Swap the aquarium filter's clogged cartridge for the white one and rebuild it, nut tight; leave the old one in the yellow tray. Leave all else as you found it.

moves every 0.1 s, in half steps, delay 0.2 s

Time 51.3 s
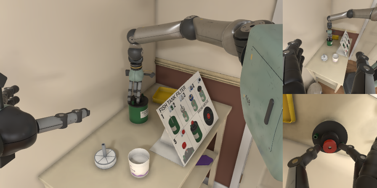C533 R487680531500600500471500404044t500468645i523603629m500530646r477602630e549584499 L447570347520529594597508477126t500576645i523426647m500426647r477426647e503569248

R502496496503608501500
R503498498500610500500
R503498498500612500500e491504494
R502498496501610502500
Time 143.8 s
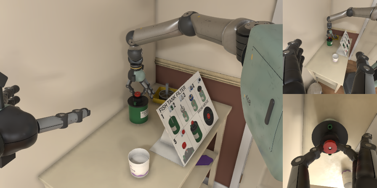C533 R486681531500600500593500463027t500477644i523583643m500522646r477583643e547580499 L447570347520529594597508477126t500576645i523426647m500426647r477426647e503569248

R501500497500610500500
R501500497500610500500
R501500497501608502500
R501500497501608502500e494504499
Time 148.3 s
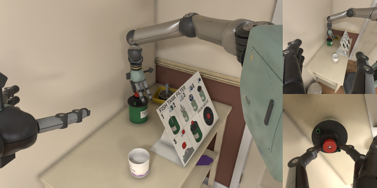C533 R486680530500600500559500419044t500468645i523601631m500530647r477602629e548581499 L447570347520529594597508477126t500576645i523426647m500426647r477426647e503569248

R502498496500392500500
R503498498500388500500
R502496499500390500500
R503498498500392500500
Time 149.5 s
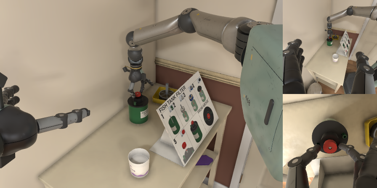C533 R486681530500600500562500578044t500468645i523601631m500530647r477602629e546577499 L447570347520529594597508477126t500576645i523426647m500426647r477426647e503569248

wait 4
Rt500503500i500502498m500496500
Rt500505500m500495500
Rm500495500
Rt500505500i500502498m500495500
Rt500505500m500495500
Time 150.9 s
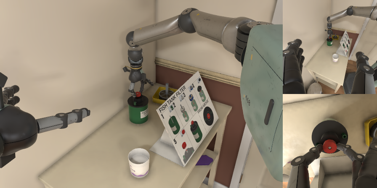C533 R486681530500600500563500578030t500475645i523600631m500524647r477602629e547577499 L447570347520529594597508477126t500576645i523426647m500426647r477426647e503569248

R503498498500526500500i500494505r500494505
R503498498500570500500t500521492i500495504r500494505
R502498496500598500500i500497502r500494505
R503500498501608502500i500497502r500493505
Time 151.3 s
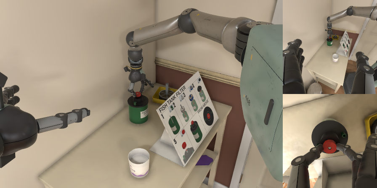C533 R487681531500600500568500573027t500477645i523594637m500521646r477597634e547577499 L447570347520529594597508477126t500576645i523426647m500426647r477426647e503569248

R503500498503610501500
R503500498502610499500i500497502
R503500498500610500500r500497502
R503500498501608502500
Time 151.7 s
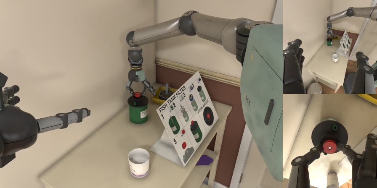C533 R487681530500600500600500493027t500477645i523590639m500521646r477589640e547579499 L447570347520529594597508477126t500576645i523426647m500426647r477426647e503569248

R503500498501610502500
R503500498500610500500
R503500498500608500500
R503500498500612500500
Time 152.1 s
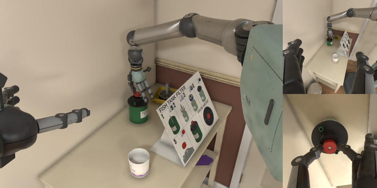C533 R486681530500600500563500422027t500477645i523588641m500521646r477587641e548582499 L447570347520529594597508477126t500576645i523426647m500426647r477426647e503569248

R503500498502610499500e494506495
R503500498502610499500
R503500498501610502500
R503500498501610502500
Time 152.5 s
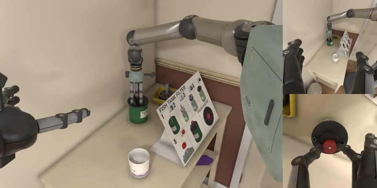C533 R486681530500600500485500401027t500477645i523587641m500521646r477587641e548584499 L447570346520529594597508477126t500576645i523426647m500426647r477426647e503569248

R505500497500610500500
R505500497500608500500
R502500496502610499500
R502500496502610499500
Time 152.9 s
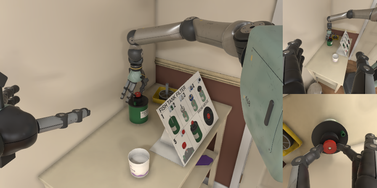C533 R487681531500600500417500445027t500477645i523587641m500521646r477587641e549585499 L447570347520529594597508477126t500576645i523426647m500426647r477426647e503569248

R504500495501608502500
R502500496501612502500e495502496
R502500496500610500500
R502500496500610500500
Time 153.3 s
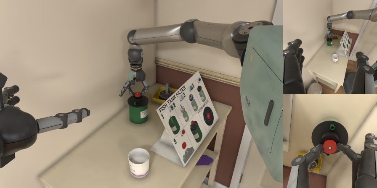C533 R487681531500600500401500514027t500477645i523587641m500521646r477587641e549588499 L447570347520529594597508477126t500576645i523426647m500426647r477426647e503569248

R502500496500608500500
R502500496500610500500
R502500496500586500500
R502500496500540500500
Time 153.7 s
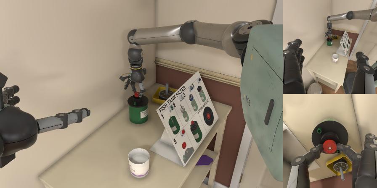C533 R487681531500600500452500588027t500477645i523587641m500521646r477587641e549589498 L447570347520529594597508477126t500576645i523426647m500426647r477426647e503569248

hold
hold
R502496496t500516494m500476490
R502494496t500505499m500491498
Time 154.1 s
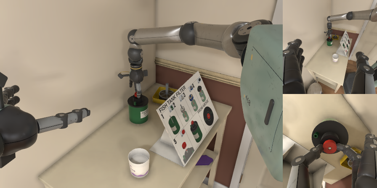C533 R487681531500600500479501598027t500477645i523587641m500521646r477587641e548590498 L447570347520529594597508477126t500576645i523426647m500426647r477426647e503569248

R502494496500500500500t500499500m500500501
R502494496501492502500m500501500
R502494496501454502500t500499500
R502496496500412500500m500500499
R502496496499394498500t500497499m500502499
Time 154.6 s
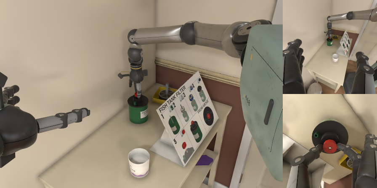C533 R487681530500600500472500596031t500475645i523587641m500524647r477587641e549589498 L447570347520529594597508477126t500576645i523426647m500426647r477426647e503569248

R502496496500392500500t500493500i500505497m500506500r500505496
R503498498500392500500i500508494m500506500r500508494
R503498498500392500500m500504500r500512491
R501496497500392500500t500498500i500508494r500511491
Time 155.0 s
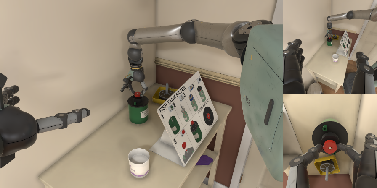C533 R487680530500600500412500548038t500472645i523589640m500527646r477588640e549588499 L447570347520529594597508477126t500576645i523426647m500426647r477426647e503569248

R503496498499388498500i500509493r500508493
R503498498499390498500i500507494r500505496e488488496
R502498496500392500500
R503496498500392500500i500502498r500502499
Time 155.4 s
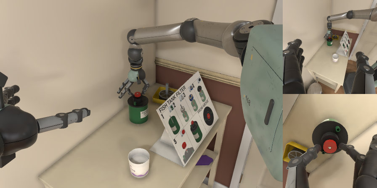C533 R487680530500600500405500468043t500469645i523599632m500530646r477600631e549587499 L447570347520529594597508477126t500576645i523426647m500426647r477426647e503569248

R503498498500392500500i500504497
R502496499500390500500
R503496498499390498500i500503497
R503498498499390498500i500501499
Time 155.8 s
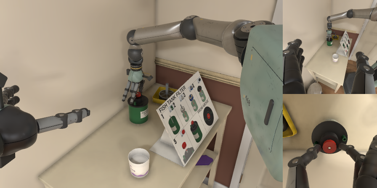C533 R487681530500600500459500409043t500469645i523601631m500530646r477603629e549584499 L447570347520529594597508477126t500576645i523426647m500426647r477426647e503569248

R502498496500392500500
R502496496498390501500
R503496498498390501500
R503498498500390500500e491488497
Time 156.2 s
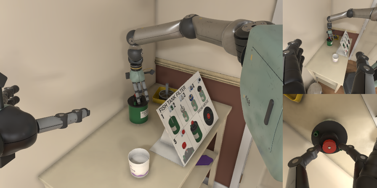C533 R487681530500600500530500405043t500469645i523603629m500530646r477602629e548583499 L447570347520529594597508477126t500576645i523426647m500426647r477426647e503569248

R502498499500390500500
R501496497500390500500
R502498496500392500500
R503498498500390500500
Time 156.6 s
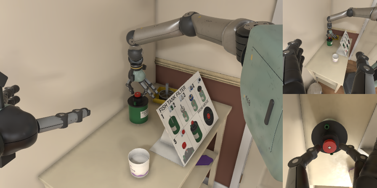C533 R487680530500600500591500458043t500469645i523603629m500530646r477602629e548580499 L447570347520529594597508477126t500576645i523426647m500426647r477426647e503569248

R503498498500390500500
R503498498500390500500
R503498498500398500500
R502498496500434500500
